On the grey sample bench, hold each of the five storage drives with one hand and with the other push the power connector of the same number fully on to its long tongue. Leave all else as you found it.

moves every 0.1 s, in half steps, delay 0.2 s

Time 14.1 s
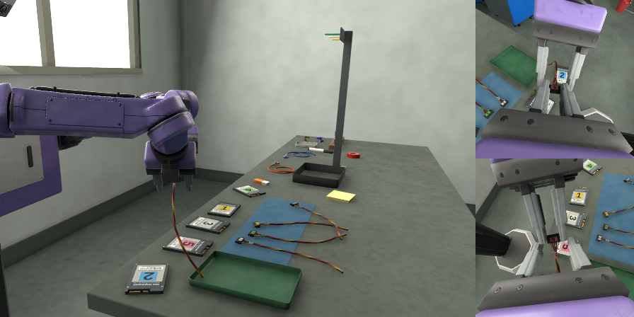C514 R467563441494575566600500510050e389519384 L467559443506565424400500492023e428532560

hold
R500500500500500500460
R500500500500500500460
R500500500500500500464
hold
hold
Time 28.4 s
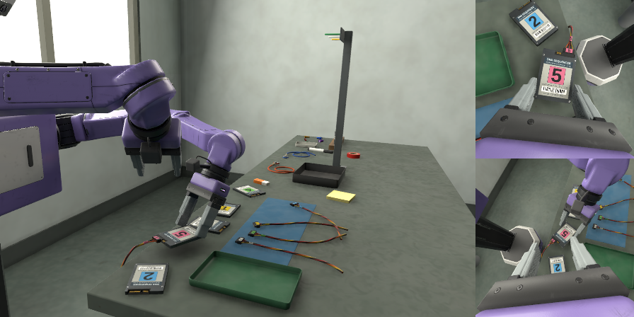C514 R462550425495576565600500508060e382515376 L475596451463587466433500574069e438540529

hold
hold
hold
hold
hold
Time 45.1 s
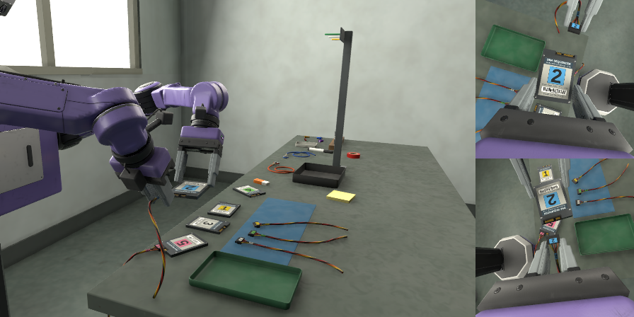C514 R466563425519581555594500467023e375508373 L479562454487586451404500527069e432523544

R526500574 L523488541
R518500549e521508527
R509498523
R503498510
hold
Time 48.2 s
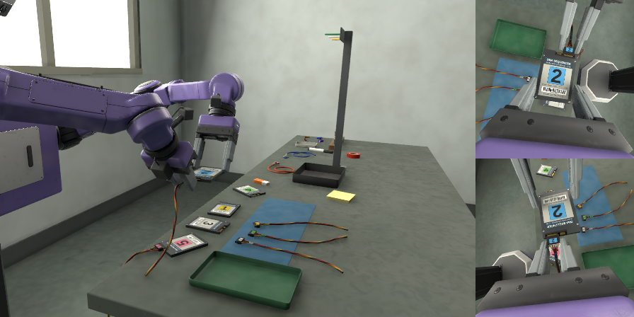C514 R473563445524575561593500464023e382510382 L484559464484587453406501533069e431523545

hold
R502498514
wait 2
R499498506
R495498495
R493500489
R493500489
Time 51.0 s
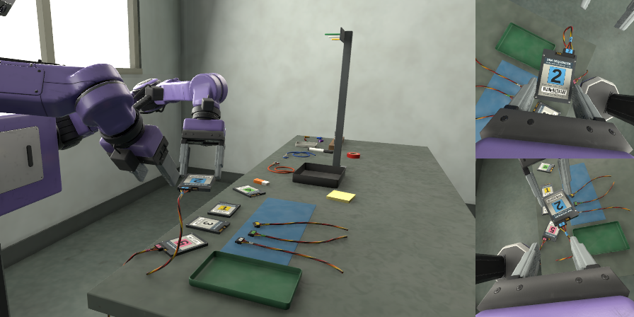C514 R462551413524575562593499464060e364508363 L479560446499587450400500501069e431520541

R475494432 L479510420500456500500
R487496464 L478512422498456500500
L480516425498456500500
L478520424498456500500
R500500500 L478522424500456500500
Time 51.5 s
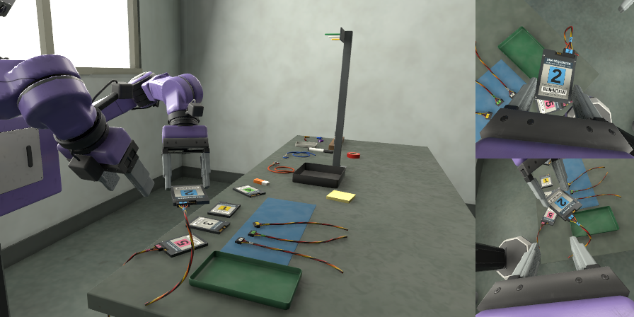C514 R456549397524575562593500464060e359510358 L474562429515587452405500470069e430515530

L478524424500456500500
L478534436498460500500
L474546454498466500500
L468568483498476500500
L461588517500486500500
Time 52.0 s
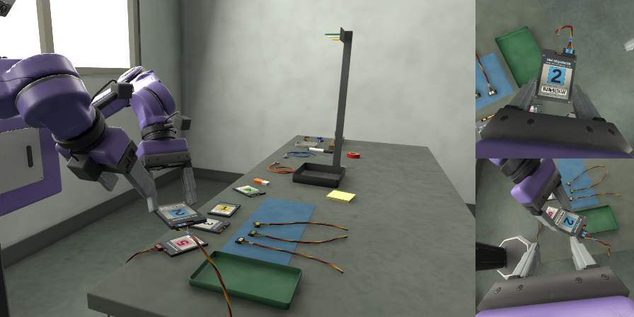C514 R456549397524575562593500464060e359510358 L470566415527587458417499444069e427513517

L458604541
L454612554e509504536
L456606553500500500500
L464594541
L476570527
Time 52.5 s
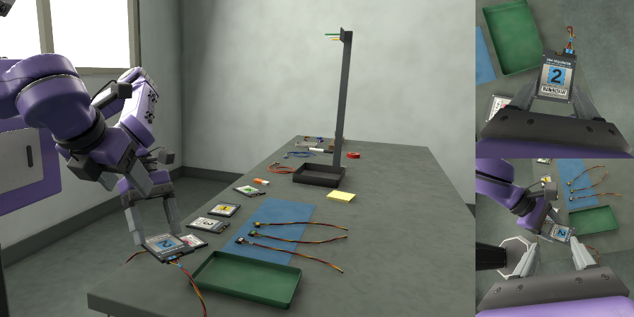C514 R456549397524575562593500464060e359510358 L461587418532586461424499435069e428514518

L488548514
L495526505
L498512502
hold
L500500500
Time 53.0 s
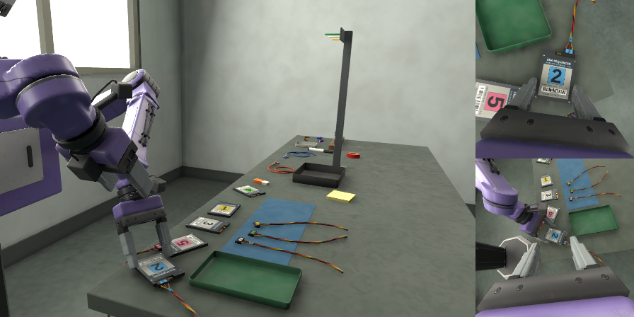C514 R456549397524575562593500464060e359510358 L458599423532586461424499435069e429516519

hold
hold
L500500500500500500511
hold
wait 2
L500492500
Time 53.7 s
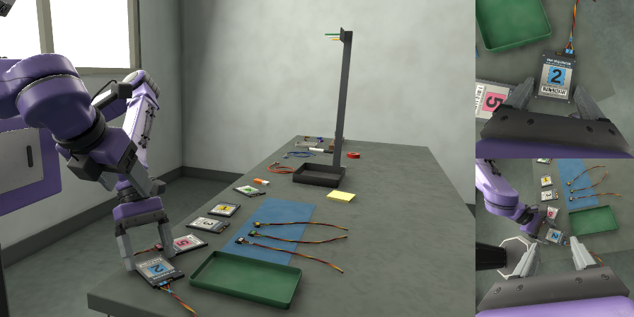C514 R456549397524575562593500464060e359510358 L458600423532586461424499435080e429516519

L498480502
L507464509498496498500
L523454521495492495500
L547452539491484491500
L573458556487478488500
L587468569486474484500
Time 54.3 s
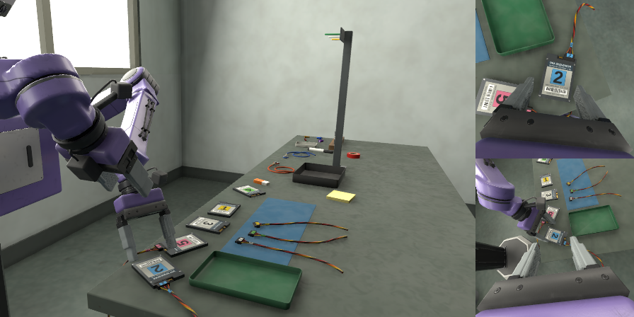C514 R456549397524575562593500464060e359510358 L459594425535585461425499433080e428514521

L597478574484472482500
L599486574485470480500
L601492576485470480500
L601496576485470478500
L601504576487470478500
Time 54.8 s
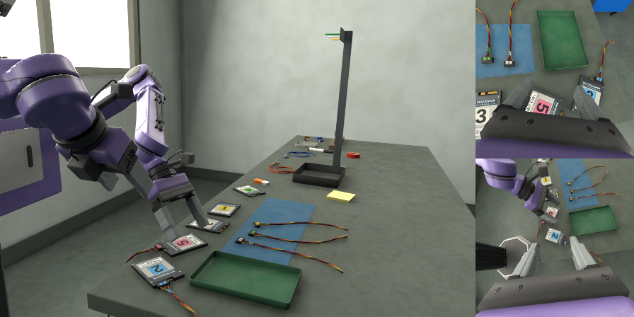C514 R456549397524575562593500464060e359510358 L480588440554574461441500419080e427512534

L591510569489472478500
L579512559493476481500
L553510542494484487500
L529504522497492492500
hold
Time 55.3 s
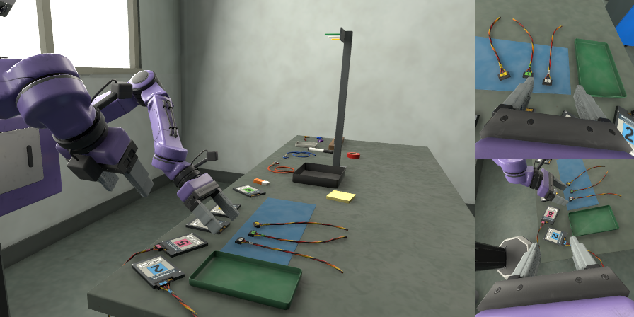C514 R456549397524575562593500464060e359510358 L499590454570563467457500410080e429517540

hold
L500500500
hold
L502506498500500500460
L509516495500500500460
L516528490500500500466
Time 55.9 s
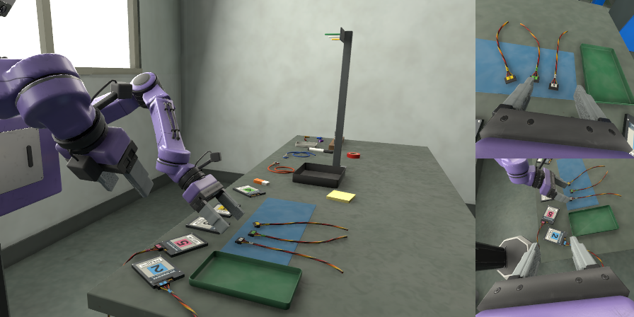C514 R456549397524575562593500464060e359510358 L500590455572561467458500409080e430518541

L520540487
L520540487500502500500
L515532492
L509518495
L504508499
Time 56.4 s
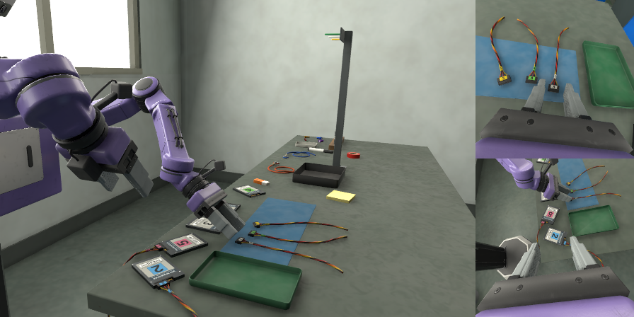C514 R456549397524575562593500464060e359510358 L503596453572562467458500409038e432522537

hold
hold
hold
R500500500500500500490 L500500500500500500462
hold
hold
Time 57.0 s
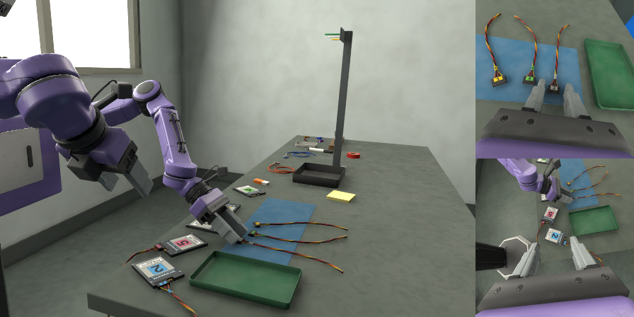C514 R456549397524575562593500464060e359510358 L504598452571561467458500409038e433523537

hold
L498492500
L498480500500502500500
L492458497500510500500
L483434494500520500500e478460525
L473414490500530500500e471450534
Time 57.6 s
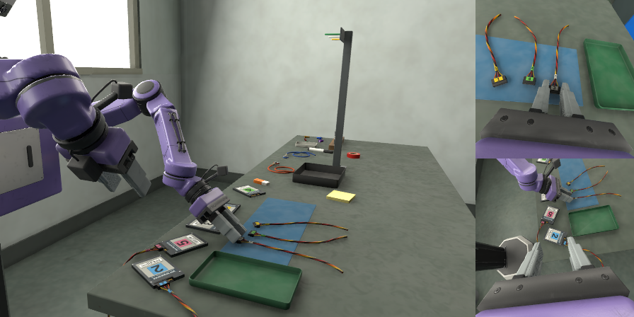C514 R456549397524575562593500464050e359510358 L504597452571561466457500410023e432522537

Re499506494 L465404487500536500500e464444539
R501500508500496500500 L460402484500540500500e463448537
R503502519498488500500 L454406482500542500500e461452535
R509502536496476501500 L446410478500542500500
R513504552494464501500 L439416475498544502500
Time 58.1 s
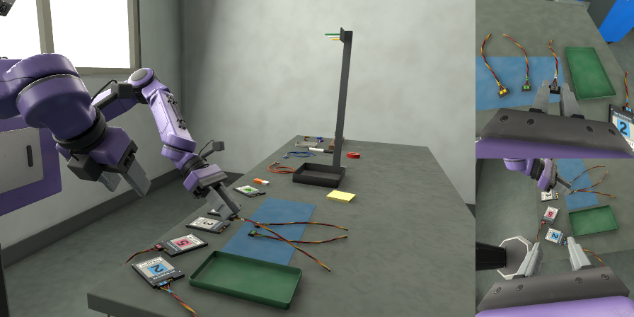C514 R456549397523575562594500465050e360511358 L498579450562562451438501422023e425511545

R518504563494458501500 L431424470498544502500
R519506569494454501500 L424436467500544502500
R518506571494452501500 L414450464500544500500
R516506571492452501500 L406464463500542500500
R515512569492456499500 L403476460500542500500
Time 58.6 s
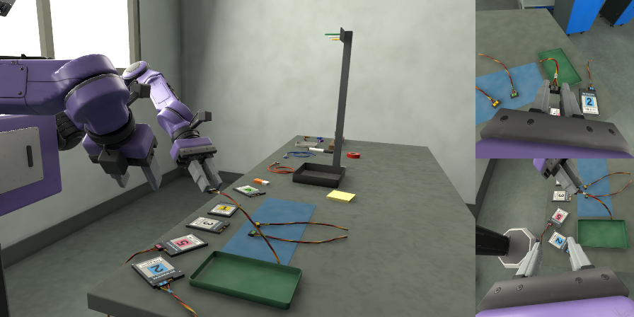C514 R459550408505578562600500492050e374512368 L484562445544562435417500444023e421510553

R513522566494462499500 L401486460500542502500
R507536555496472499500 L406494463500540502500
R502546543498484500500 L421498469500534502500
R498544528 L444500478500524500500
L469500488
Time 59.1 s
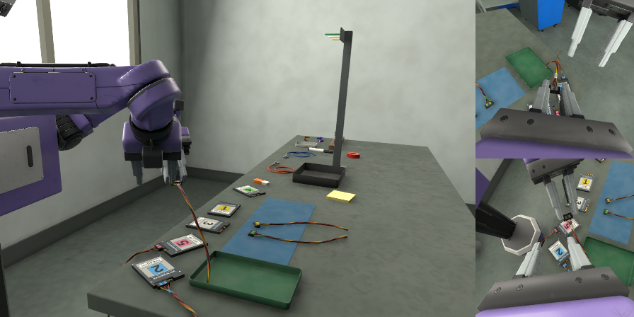C514 R462554422488581558598500520050e385516380 L464558437524562425404500470023e423515556

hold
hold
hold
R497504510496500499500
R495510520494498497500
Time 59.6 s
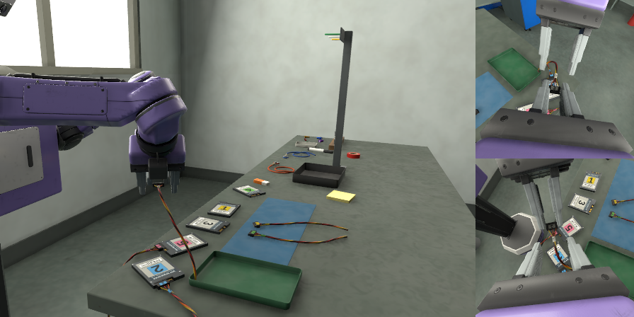C514 R461559425487581557598500522050e386517380 L459558435518562423402500478023e424516556

R491516533490498497500e497492504
R491518539490498497500
R491516535
R494512525496500499500
R496508514498500500500
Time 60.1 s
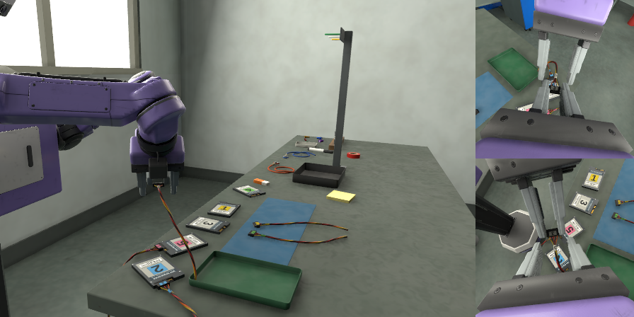C514 R460562431488584553597500523050e385515381 L459558435518562423402500478023e424516556

hold
hold
hold
R500498500500500500460
R500498500500500500460
R500500500500500500460
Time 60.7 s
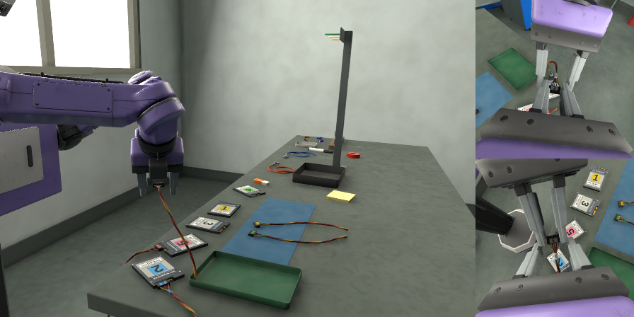C514 R460563432488585552597500523050e385515381 L459558435518562423402500478023e424516556

R500500500500500500477
hold
hold
L500500500500500500540
L500500500500500500540
L500500500500500500540
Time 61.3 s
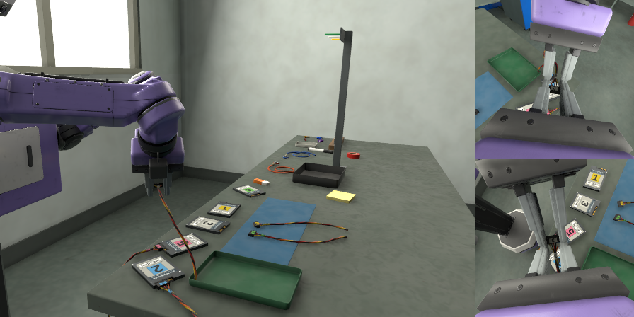C514 R460563432488585552597500523023e385515381 L459558435518562423402500478038e424516556

L500500500500500500530
hold
hold
R507500495504500501500 L497494506
R522500485510500501500 L496488516
R538502477516502504500 L500486532502494500500
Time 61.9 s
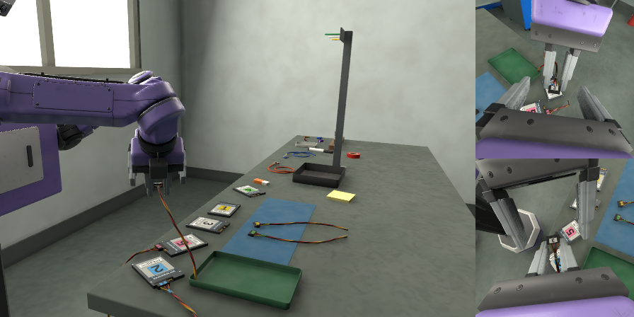C514 R460563432488585552597500523023e385515381 L459558435517562423402500478094e424516556

R546502472518502504500 L507494549506486503500
R539504477516502504500 L515510565510474503500
R524502485 L523526570513464506500
L526540572515458506500e464462515
L529550571517456508500
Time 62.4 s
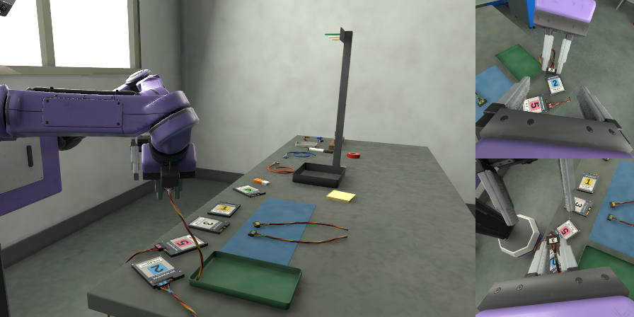C514 R467563428486578560598500522023e391524385 L460558443524564427405500469094e419514563

R500500500 L529556569517456508500
L531558567517456510500
L531560567517454510500
L529560567516454512500
L527562564514454512500
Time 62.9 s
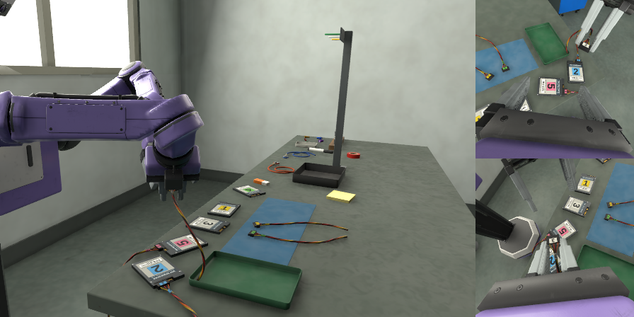C514 R468563427486578561598500522023e392524385 L467568458539573445419499441094e414507563

L528562562514454512500
L526564562512456514500
L526564562512456514500
L523560556510460514500
L520552547509466511500
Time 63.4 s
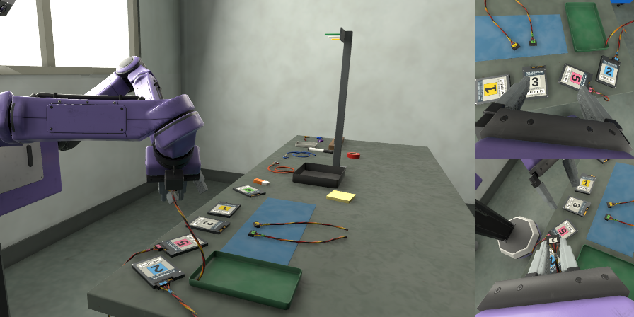C514 R468563427486578561598500522023e392524385 L472580470546581465440500420094e413505560

L514536532505476509500
hold
hold
L500500502500498500500
hold
